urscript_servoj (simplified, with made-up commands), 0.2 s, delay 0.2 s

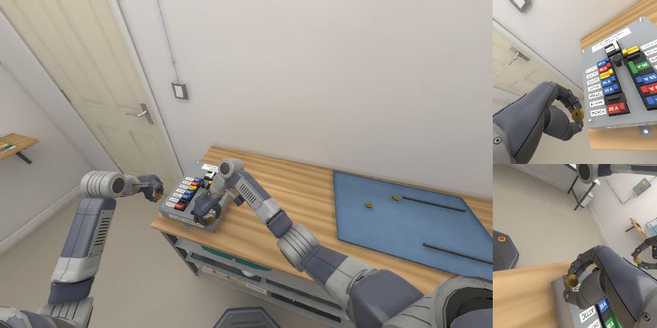R joints -18 47 -23 59 53 -95 -75, 439 121 83, 0 0 -100, -47 88 0, 30, tips 15 19 124, 24 61 125, 6 65 125, -10 40 66, -21 39 60. L joints 63 40 -56 101 34 -83 6, 516 325 143, 0 0 -100, -100 1 0, 17, tips 14 -31 124, 24 -64 125, 7 -64 126, -10 -43 56, -22 -42 51. Torso joints 655. Base. Head -3 43. Camera 117 -2 672, 73 -4 -68, -5 -100 0
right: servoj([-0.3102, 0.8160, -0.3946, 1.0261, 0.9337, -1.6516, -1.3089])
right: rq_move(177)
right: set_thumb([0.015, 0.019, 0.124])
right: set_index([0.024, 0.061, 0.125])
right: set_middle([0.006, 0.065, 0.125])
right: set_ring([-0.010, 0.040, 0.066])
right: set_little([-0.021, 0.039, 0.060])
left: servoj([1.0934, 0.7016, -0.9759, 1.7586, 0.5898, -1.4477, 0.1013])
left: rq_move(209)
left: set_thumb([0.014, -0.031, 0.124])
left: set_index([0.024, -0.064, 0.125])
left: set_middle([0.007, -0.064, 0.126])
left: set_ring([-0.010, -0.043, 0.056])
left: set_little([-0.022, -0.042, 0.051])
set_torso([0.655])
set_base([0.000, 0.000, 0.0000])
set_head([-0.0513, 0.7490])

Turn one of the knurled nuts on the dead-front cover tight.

right: servoj([-0.2920, 0.7009, -0.3724, 1.2134, 0.8171, -1.5472, -1.0283])
right: rq_move(255)
right: set_thumb([0.017, 0.047, 0.117])
right: set_index([0.022, 0.049, 0.121])
right: set_middle([0.006, 0.052, 0.120])
right: set_ring([-0.010, 0.040, 0.063])
right: set_little([-0.021, 0.039, 0.057])
left: servoj([1.0922, 0.7026, -0.9757, 1.7571, 0.5899, -1.4474, 0.1017])
left: rq_move(249)
left: set_thumb([0.016, -0.042, 0.121])
left: set_index([0.023, -0.056, 0.123])
left: set_middle([0.007, -0.058, 0.123])
left: set_ring([-0.010, -0.042, 0.056])
set_base([0.000, 0.000, 0.0002])
